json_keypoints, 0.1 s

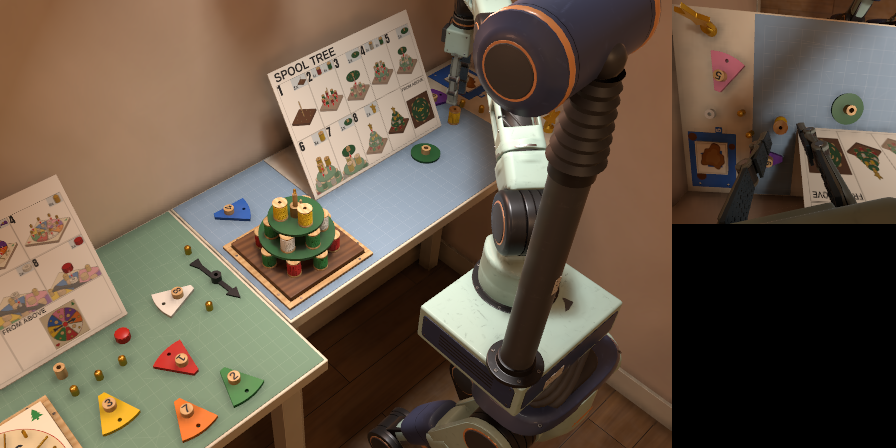R 552 -429 99, -2 1 -100, -35 94 2, 46. Base. Camera -401 781 1125, 54 -46 -70, -65 -76 0
{"arm": {"points": [553.5, -430.4, 218.8, 563.2, -459.7, 98.2, 540.0, -397.6, 99.5]}, "base": [0.0, 0.0, 0.000]}

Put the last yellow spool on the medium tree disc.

{"arm": {"points": [556.1, -432.5, 211.8, 567.0, -463.0, 91.6, 543.8, -400.8, 92.0]}, "base": [0.0, 0.1, 0.000]}
